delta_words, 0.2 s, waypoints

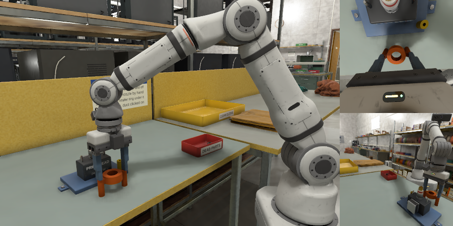R -165 297 592, -1 100 0, 71 0 71, 70. Base. Camera 358, 0 22 98, 100 1 0

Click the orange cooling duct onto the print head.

R down 3 tipaway 0 close 40 B500500500
